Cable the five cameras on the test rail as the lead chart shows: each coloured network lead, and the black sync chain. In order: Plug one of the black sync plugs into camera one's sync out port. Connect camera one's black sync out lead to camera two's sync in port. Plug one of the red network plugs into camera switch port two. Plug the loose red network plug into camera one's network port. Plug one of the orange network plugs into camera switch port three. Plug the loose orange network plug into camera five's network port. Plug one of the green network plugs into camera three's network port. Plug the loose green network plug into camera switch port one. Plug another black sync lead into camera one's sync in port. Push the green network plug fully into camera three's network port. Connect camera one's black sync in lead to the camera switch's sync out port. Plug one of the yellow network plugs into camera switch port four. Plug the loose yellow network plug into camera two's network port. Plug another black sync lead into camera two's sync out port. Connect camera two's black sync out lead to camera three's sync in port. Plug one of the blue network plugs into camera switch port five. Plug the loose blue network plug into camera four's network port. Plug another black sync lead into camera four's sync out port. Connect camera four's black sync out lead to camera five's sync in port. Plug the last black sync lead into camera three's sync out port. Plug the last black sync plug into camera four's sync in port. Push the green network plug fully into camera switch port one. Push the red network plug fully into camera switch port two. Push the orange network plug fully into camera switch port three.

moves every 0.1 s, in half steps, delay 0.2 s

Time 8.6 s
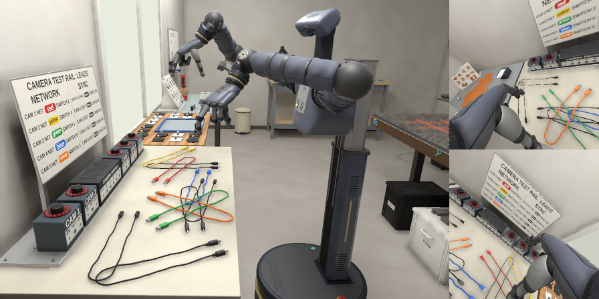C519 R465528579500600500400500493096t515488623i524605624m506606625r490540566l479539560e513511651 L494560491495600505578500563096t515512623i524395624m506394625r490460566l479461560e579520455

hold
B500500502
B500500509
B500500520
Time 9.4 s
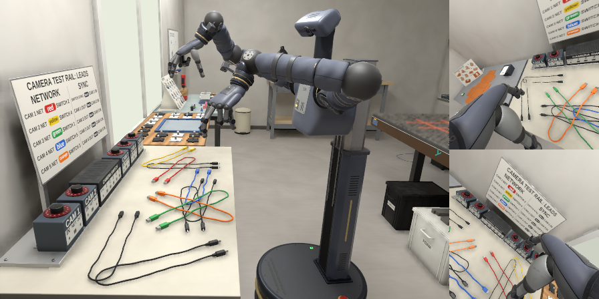C519 R466529571500600500401500488096t515488623i524605624m506606625r490540566l479539560e510512646 L499560485495600505574500567096t515512623i524395624m506394625r490460566l479461560e586521453

B500500568
B500500573
R502498499 L502498499500498500500 B500500577
B500500579
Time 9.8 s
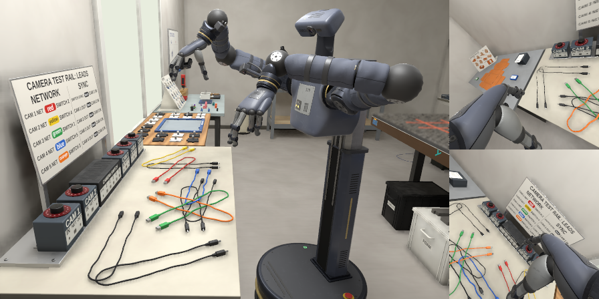C519 R472529545500600500405500470096t515488623i524605624m506606625r490540566l479539560e502512627 L519561467494600504561500579096t515512623i524395624m506394625r490460566l479461560e611521451

B500500579
B500500576
B500500572
B500500567
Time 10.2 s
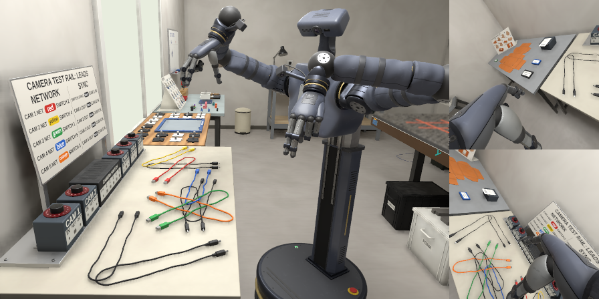C519 R486529513500600500414500449096t515488623i524605624m506606625r490540566l479539560e497512600 L551560448494600503541500591096t515512623i524395624m506394625r490460566l479461560e644521455

B500500560
B500500551
B500500541
R496500502 L496500502 B500500530
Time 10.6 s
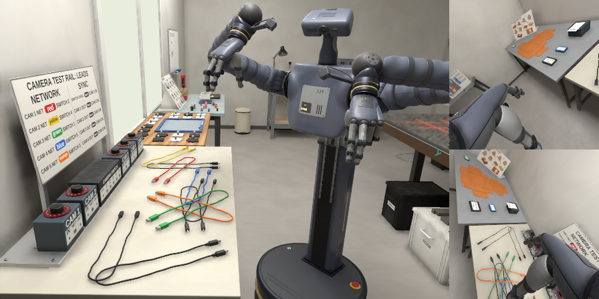C519 R504529490500600500426500433096t515488623i524605624m506606625r490540566l479539560e497512577 L581560439493600502521500598096t515512623i524395624m506394625r490460566l479461560e670521464

R495500503 B500500518
B501500507
R496500505 L495498503500502500500 B507500501
B519500499
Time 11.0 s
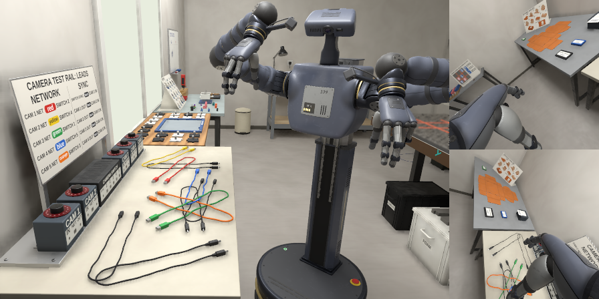C519 R514529480500600500433500426096t515488623i524605624m506606625r490540566l479539560e499512566 L595561437493600501512500599096t515512623i524395624m506394625r490460566l479461560e682521470

B532500499
B543500499
B552500500
B559500500
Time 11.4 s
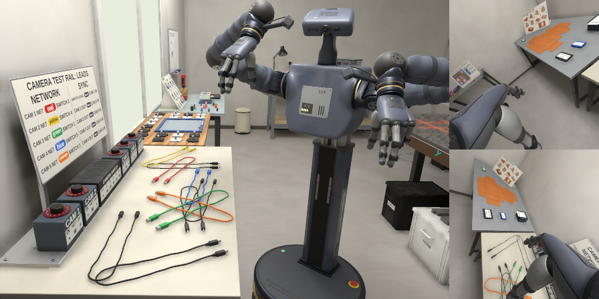C519 R510528476499600500433499426096t515488623i524605624m506606625r490540566l479539560e493512560 L591560432492600500513500599096t515512623i524395624m506394625r490460566l479461560e677521464

B563500500
R500500500 L500500500 B564500500
B562500500
B559500500
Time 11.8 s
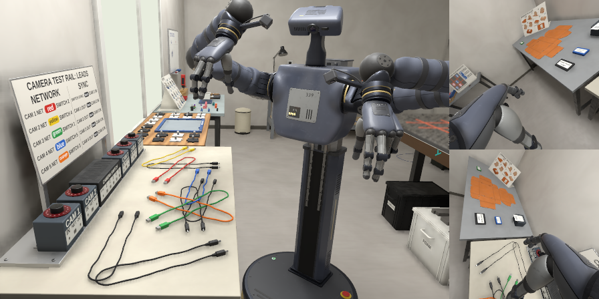C519 R493529456500600500433500426096t515488623i524605624m506606625r490540566l479539560e477512542 L574560413493600501513500599096t515512623i524395624m506394625r490460566l479461560e661521446

B552500500
B543500500
B532500500
B520500500
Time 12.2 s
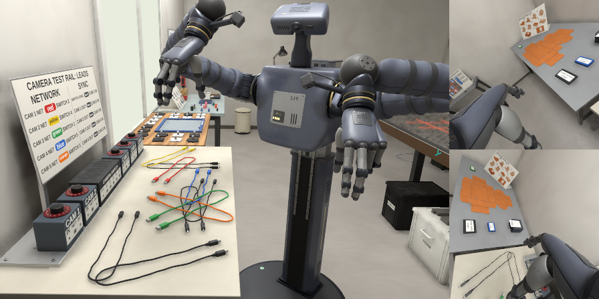C519 R474529435500600500433500426096t515488623i524605624m506606625r490540566l479539560e457512520 L555561392493600501513500599096t515512623i524395624m506394625r490460566l479461560e641521424

hold
B501500493
B500500482
B500500468
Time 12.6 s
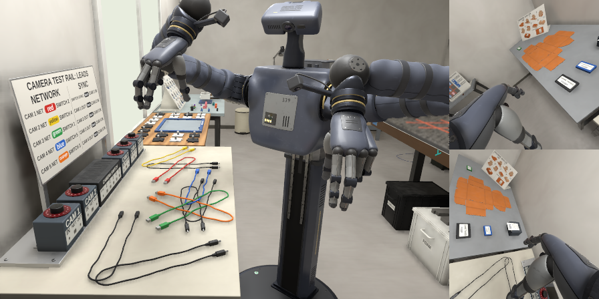C519 R469529430500600500433500426096t515488623i524605624m506606625r490540566l479539560e454512517 L550561387493600501513500599096t515512623i524395624m506394625r490460566l479461560e637521420

R491504500 L492502498 B500500456
L491502500 B500500445
B500500437
R500498504 L500496504 B500500431
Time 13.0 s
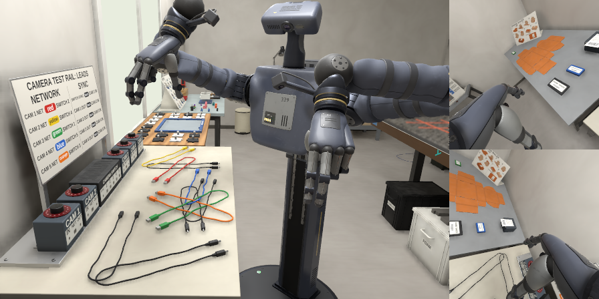C519 R461529439500600500427500432096t515488623i524605624m506606625r490540566l479539560e452512526 L537561389493600502521500598096t515512623i524395624m506394625r490460566l479461560e627521415

B500500426
B500500423
R498500501 B500500423
L498500501 B500500424
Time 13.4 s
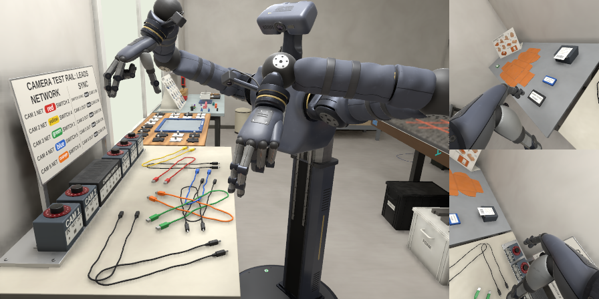C519 R442529463500600500415500448096t515488623i524605624m506606625r490540566l479539560e451512550 L507560399493600503540500592096t515512623i524395624m506394625r490460566l479461560e600521405

B500500428
B500500434
B500500442
L504500498 B500500451
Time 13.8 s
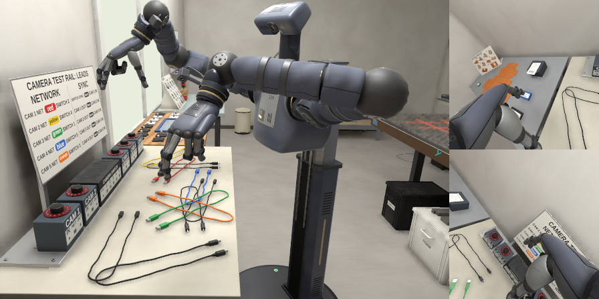C519 R427529494500600500405500468096t515488623i524605624m506606625r490540566l479539560e456512576 L476560416494600504560500580096t515512623i524395624m506394625r490460566l479461560e568520401

R503500496 B500500462
B500500474
B500500487
R503498496 L503500496
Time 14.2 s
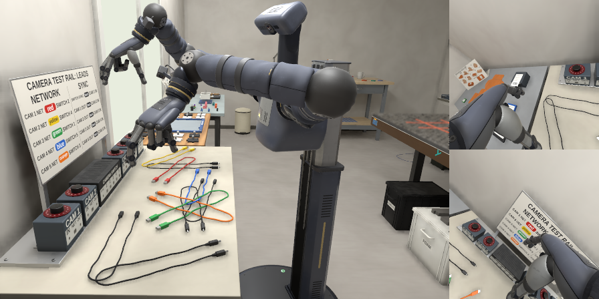C519 R422529515500600500401500483096t515488623i524605624m506606625r490540566l479539560e463512592 L459560431495600505571500570096t515512623i524395624m506394625r490460566l479461560e548521403

hold
R501500497
hold
hold
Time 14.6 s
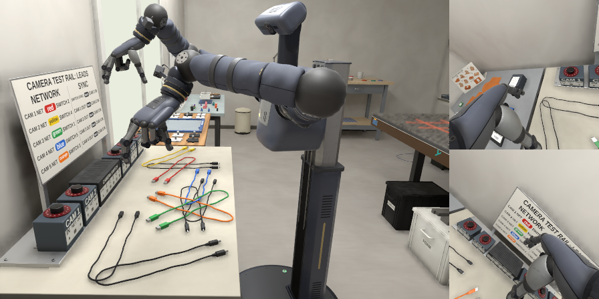C519 R422529518500600500401500485096t515488623i524605624m506606625r490540566l479539560e464512594 L456560433495600505573500568096t515512623i524395624m506394625r490460566l479461560e545521403

hold
hold
L499504503t500499500i500501500m500501500
L491520521500502500500t500491501i500512501m500509500
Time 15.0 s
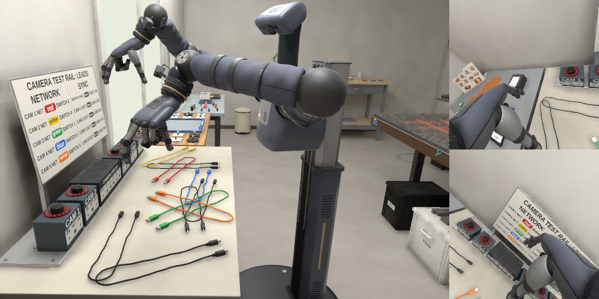C519 R422529518500600500401500485096t515488623i524605624m506606625r490540566l479539560e464512594 L456560433495600505573500568096t515512623i524395624m506394625r490460566l479461560e545521403

L481540544500506500500t500489501i500515501m500512500
L469560564500514500500t500485501i500514500m500512500
L464572576500522500500t500488500i500512500m500512500
L463576579500528500500t500487500i500512500m500512500
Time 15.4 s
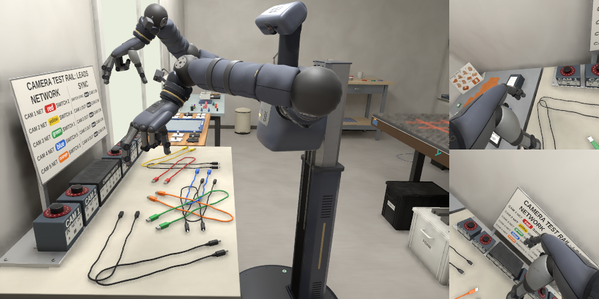C519 R422529518500600500401500485096t515488623i524605624m506606625r490540566l479539560e464512594 L455565438495600506574500567087t515505624i524405625m506401625r490460566l479461560e541520404

L463576579500532500500t500486500i500513500m500512500e435500523
L464576576501534502500t500487500i500512500m500512500e438506524
L464574576501536502500t500489500i500505500m500512500e437512527
L465576578501536502500t500497500i500505500m500505500e435518531
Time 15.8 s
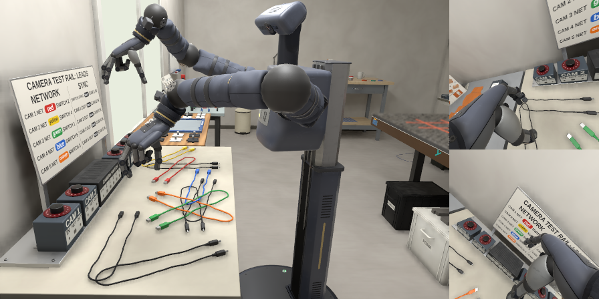C519 R422529518500600500401500485096t515488623i524605624m506606625r490540566l479539560e464512594 L447581454497600506586499551056t515489624i524420625m506416625r490460566l479461560e528519408

L463574579501534502500t500498500m500505500
L462576577501534502500t500501500i500501500m501500500
L461576575501532502500t500493499i499503499m500505499r500500499l500500499
L468576567501528502500t500497500i500501500m500502500r500499500
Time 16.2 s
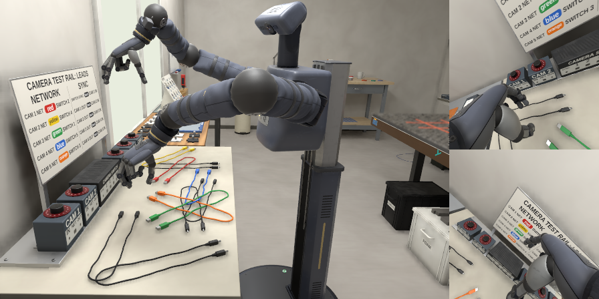C519 R422529518500600500401500485096t515488623i524605624m506606625r490540566l479539560e464512594 L439597471499600507596499528039t515481624i524428625m506426625r490460566l479461560e513523415

L474574553499522503500t500493499i500504500m500504499r500500499
L486570528499514503500t500501500i500498500m500499500r500500501
L494562510i500499500m500499500
L499546498
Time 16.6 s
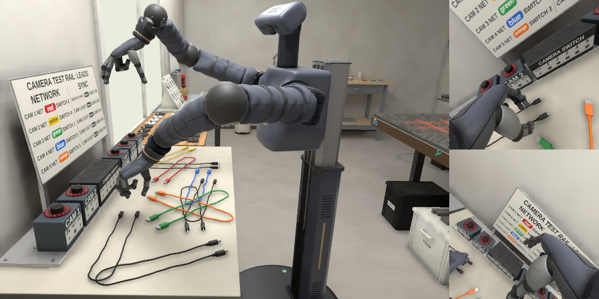C519 R422529518500600500401500485096t515488623i524605624m506606625r490540566l479539560e464512594 L432614485500600507600500507032t515476624i524430625m506429625r490460566l478461559e500531424

L499528498500500500500e494512506
L500514500
hold
hold
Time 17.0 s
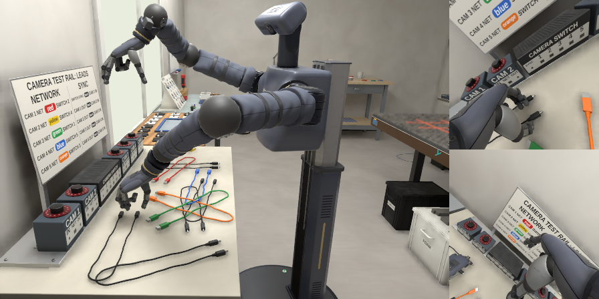C519 R422529518500600500401500485096t515488623i524605624m506606625r490540566l479539560e464512594 L431624486500600507600500504034t515477624i524429625m506429625r490460567l478461559e498537426

hold
L501512502500498500500t500497500i500503500m500503500
L502524504500496500500t500496500i500504500m500504500
L501530502i500504500m500504500
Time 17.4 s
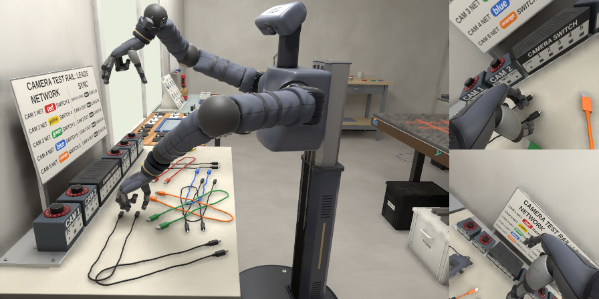C519 R422529518500600500401500485096t515488623i524605624m506606625r490540566l479539560e464512594 L431625487500600507600500504034t515477624i524429625m506429625r490460567l478461559e497538426

L501528502t500497500i500504500m500504500
L500520500t500497500
L500512500t500493499i500503499m500503499r500500499
L500506500t501482495i499508498m500508497r500500497l501499498
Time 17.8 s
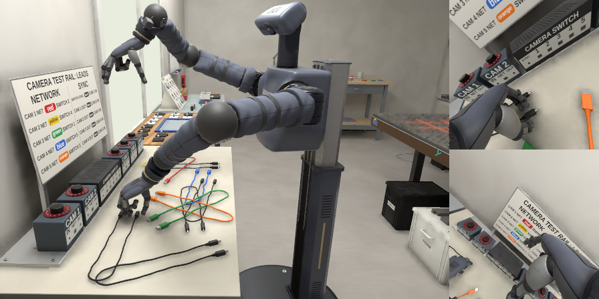C519 R422529518500600500401500485096t515488623i524605624m506606625r490540566l479539560e464512594 L431630487500600507600500506025t515473624i524434625m506433625r490460567l478461559e496542427

Lt502476492i498512497m500511496
Lt501488496i499507498m500506498r500500497l501499497
Lt500500501i500502500m500501501r500500497
Lt500503501i501500500m500500501r500500497l500500498
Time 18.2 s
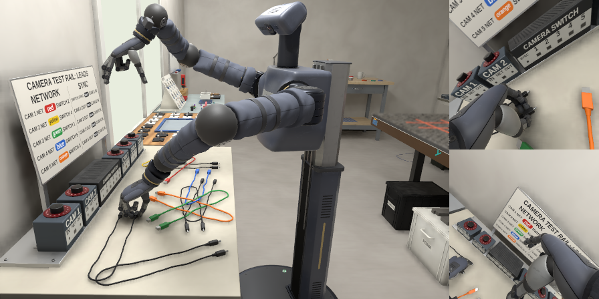C519 R422529518500600500401500485096t515488623i524605624m506606625r490540566l479539560e464512594 L431632487500600507600500506008t516462622i523439624m506439623r490460564l479460558e496543428

Lt500504501i500499500m500499501r500500497l500500498
Lt500495499i500502500m500502500l500500498
Lt502482493i499509497m499507497r500499498
Lt504470486i498515495m499514494l500499498
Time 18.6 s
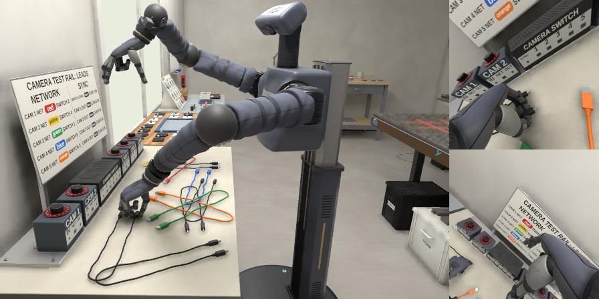C519 R422529518500600500401500485096t515488623i524605624m506606625r490540566l479539560e464512594 L431632487499600507600500506011t516465623i524439624m506439624r490460561l479460555e496543428

Lt504472485i497515493m499514493r500499498
L503496501t503471485i497517493m499516493r500499498l500499498
L503474501t503472486i497518493m499516493r500499498
L500452500500494500500t502477490i498515495m500514495r500499498l500499498
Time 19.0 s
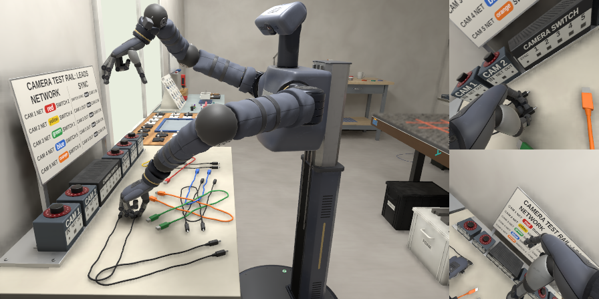C519 R422529518500600500401500485096t515488623i524605624m506606625r490540566l479539560e464512594 L431632487499600507600500506006t516462622i523440624m506440623r490459559l478459553e496543428

L500438500501476502500t501482493i498512496m500510496
L500436496500458500500r499499499e495468507
L499442485500448500500t502480491e490470515
L495452473500442500500t502475490i499515495m500514494r499499499
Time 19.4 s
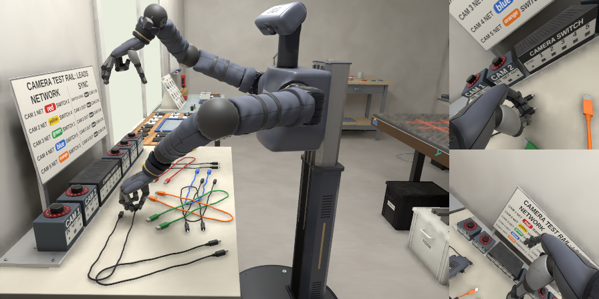C519 R422529518500600500401500485096t515488623i524605624m506606625r490540566l479539560e464512594 L432623487499600507599500514007t516462623i523441625m506441624r490458557l478458551e497538427

L493464463501440497500t503473488i498516494m500515493
L491474455501438497500t502474488
L492482452500438500500t502475489i497513495m499513493
L492490452498440501500t502478490i498512495m499512494
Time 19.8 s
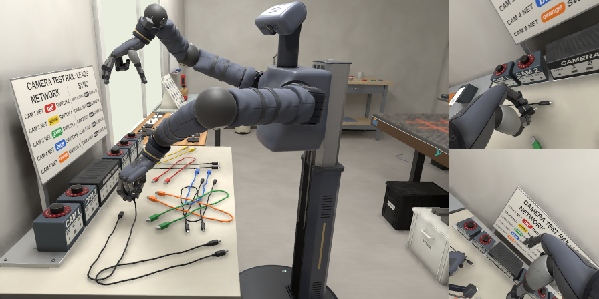C519 R422529518500600500401500485096t515488623i524605624m506606625r490540566l479539560e464512594 L431613482496600506585500553006t516463623i524442625m507441625r490457556l478458550e495533429

L491496450499440498500t502479492i499511496m499511495
L492500447499440498500t501482493i499510496m498510495
L491506446499440498500t500488496i499507498m499507497
L489512447500442500500t500489496i499506498
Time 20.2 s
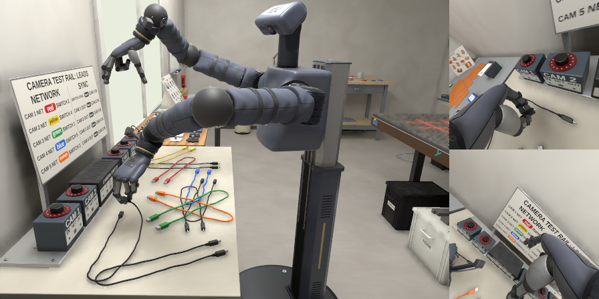C519 R422529518500600500401500485096t515488623i524605624m506606625r490540566l479539560e464512594 L429610471494600504553500585007t516463623i523442625m507441625r490457556l478458550e493534431

L485518451500448500500
L480524463498460501500t501488496
L472528481497476499500
L468524495500488500500t501486496i499507498
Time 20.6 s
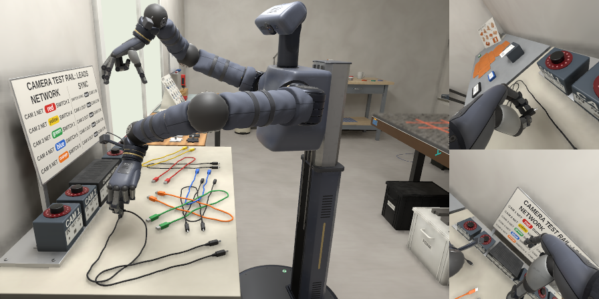C519 R422529518500600500401500485096t515488623i524605624m506606625r490540566l479539560e464512594 L426612459493600502513499599008t515464623i524442625m507441625r490457556l478458550e491538434

L470514500500494500500
L479504500
L491500500
L497500499t501488496i498506498
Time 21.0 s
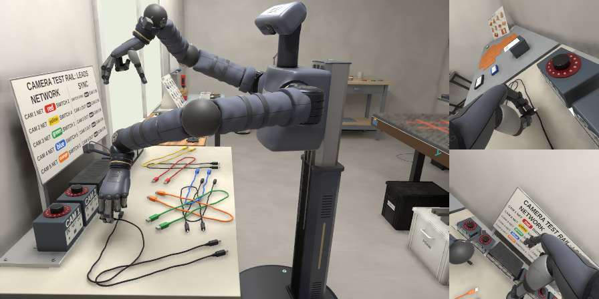C519 R422529518500600500401500485096t515488623i524605624m506606625r490540566l479539560e464512594 L420617457493600500500500600008t516464624i524442625m507441625r490457556l478458550e487542441

Lt501489496i498505498m499506497
hold
L494504501498498501500t501490497i499505498m499505498
L477512503494490501500t501489496
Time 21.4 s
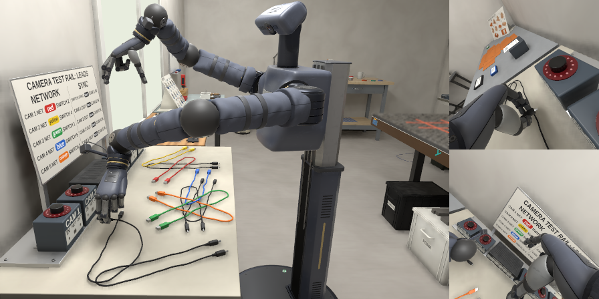C519 R422529518500600500401500485096t515488623i524605624m506606625r490540566l479539560e464512594 L419617457493600500500500600008t516464624i523442625m507441625r490457556l478458550e486542442

L464520506492486502500t501488496i499506498m500506498
L462520505494490501500t501486495i499507498m500507497
L467514502t501487496
L473506501t501487495
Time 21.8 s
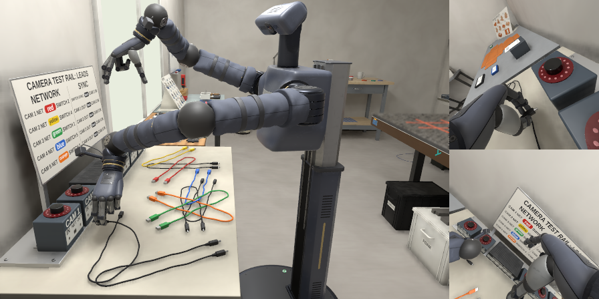C519 R422529518500600500401500485096t515488623i524605624m506606625r490540566l479539560e464512594 L414620457493600496494503600008t516464624i523441625m506441625r490457556l478458550e483545448

L479504500
L484500500t501489496i499506498m500506497
L487500500
L489500501t501488496
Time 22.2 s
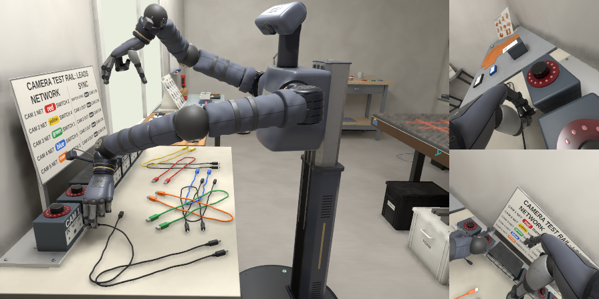C519 R422529518500600500401500485096t515488623i524605624m506606625r490540566l479539560e464512594 L408622457493600495493504600008t516464624i523442625m506441625r490457556l478458550e480549456

L494500501
Lt502486495i499506497m499507496
Lt502484494i499508497m499509496
L497500499t503481493i499509497m499510496
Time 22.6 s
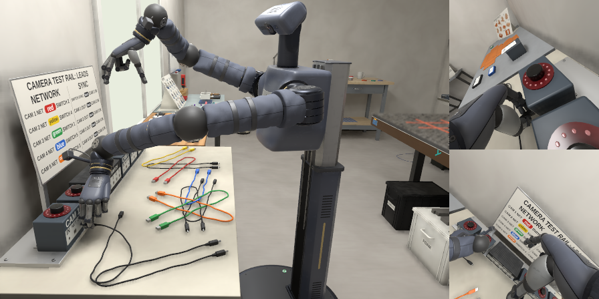C519 R422529518500600500401500485096t515488623i524605624m506606625r490540566l479539560e464512594 L406622457493600495493504600008t515464624i523442625m506441625r490457556l478458550e479550459

Lt503478491i498510496m500511495
L496498500t505470486i497514494m500515492
L492500502t506466483i497516493m499517491
L488500504t506465482i497517492m498518490
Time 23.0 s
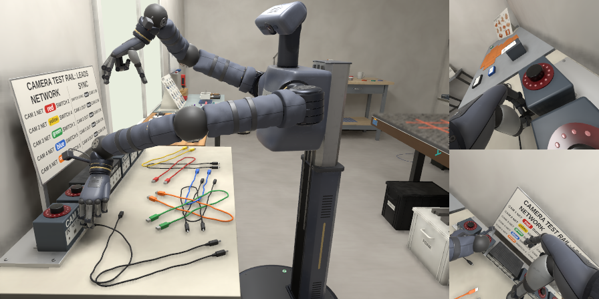C519 R422529518500600500401500485096t515488623i524605624m506606625r490540566l479539560e464512594 L406622457493600495493504600007t515464623i524443625m506441625r490457556l478458550e479550459

L485500506
L483500507m501518490
L481500508
L480500509
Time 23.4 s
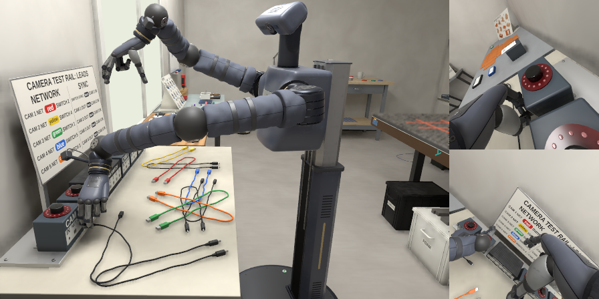C519 R422529518500600500401500485096t515488623i524605624m506606625r490540566l479539560e464512594 L405622457493600495492505600006t514463623i523443625m507441624r490457556l478458550e479551461

L478500510
R495502503 L481502508
L482500509t507466482m496517491
L481500510
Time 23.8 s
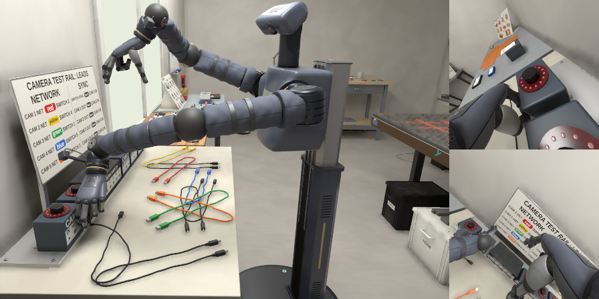C519 R422528518500600500401500485096t515488623i524605624m506606625r490540566l479539560e464512594 L403622458493600495492505600006t512463623i522443625m509441624r490457556l478458550e478552465

hold
hold
hold
R497512529500502500500t500502501i500496501m500498500 L497500504t509471487i498516494m499516493
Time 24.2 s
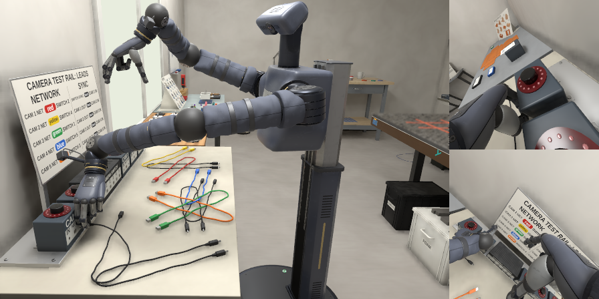C519 R423528518500600500401500485096t515488623i524605624m506606625r490540566l479539560e464512594 L402622458493600495491505600006t509462623i522442625m507441625r490457556l478458550e478553467

R500524559500504500500t500510501i500486501m500489500 L506498499t504487496i499507498m499507498
R504532587499510498500t500511501i500486501m500488500 L508492498t499500500i500499500m500499500
R509534602497516499500t500514501i500489500m500488500 L506486499t499501500i500498500m499498500
R514534606497520499500t500512500i500490500m500488500 L507474501t499502499i500497499m500497499
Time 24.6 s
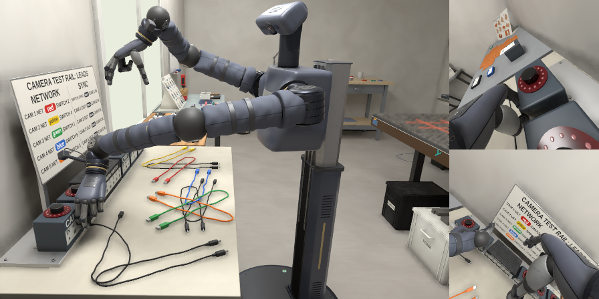C519 R423531524499600500401499487096t515491624i524600626m506603625r490540566l479539560e464513601 L403622458492600495492504600007t511463623i522442625m508441625r490457556l478458550e478551463

R516532605497522499500t500512500i500489500m500488500 L511462499t499503499i500497499m500497499
R513534604497524499500t500512500i500489500m500488500 L525452496t502512500i500490500m500490500r500501504l500502503
R510536603497526499500t500512500i500489500m500488500e533520587 L538446500500502500500t503512502i501491501m500492501r500501503l500501503
R510534603499526498500t500511500i500495500m500488500e542510586 L551454514500518500500t504510502i501493501r500502507l501502506
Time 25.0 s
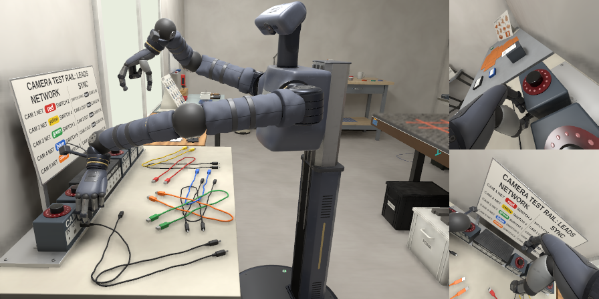C519 R425538546499600498400499501064t515507624i524584626m506587625r490540566l479539560e467519621 L404617458492600495493505600012t510465623i522439625m507437624r490457556l478458550e479547459

R512532607497526499500t500508500i500494500m500495500e547514584 L556470529502536499500t503505501r500501504l501501503
R514534606498526501500t500502500i500496500m500495500e549522578 L548486538502552499500t502502500m499499500l501502504
R512536607498526501500t500502500 L533498541502560499500t502501500i500499500r500500502l501501503
R510536606497526499500t500505499i500496499m500495499l500500499 L522506540503564496500
